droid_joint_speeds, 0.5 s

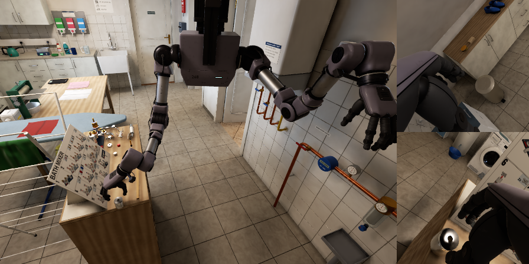R joints 12 6 75 -29 -75 74, 498 -418 75, 0 0 -100, 34 -94 0, 56, tips 15 11 124, 24 82 126, 5 82 126, -11 40 66, -27 38 59. L joints 57 26 95 27 -115 3, 593 425 530, 0 0 -100, -100 0 0, 96, tips 15 12 123, 26 -105 124, 5 -106 125, -16 -106 122, -40 -102 103. Torso joints 765. Base. Camera 1051 -40 831, -83 0 -57, -2 100 3

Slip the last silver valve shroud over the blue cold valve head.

[0.04, -0.03, -0.27, -0.07, 0.20, 0.13, 0.42, 0.000, 0.000, 0.000, 0.000, 0.000, 0.000, 0.000, 0.000, 0.000, 0.000, 0.000, 0.000, 0.000, 0.000, 0.000, 0.00, 0.00, 0.00, 0.00, 0.00, 0.00, 0.00, 0.000, 0.000, 0.000, 0.000, 0.000, 0.000, 0.000, 0.000, 0.000, 0.000, 0.000, 0.000, 0.000, 0.000, 0.000, 0.000, 0.001, 0.000, 0.000]
